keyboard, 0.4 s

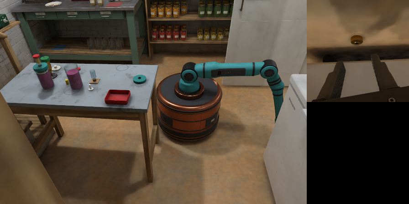R 1009 1605 1317, -8 67 -74, 99 13 1, 44. Base. Camera 1674, -4 62 78, 100 6 0

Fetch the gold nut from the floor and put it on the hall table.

> f15 s11 i1 e7 l5
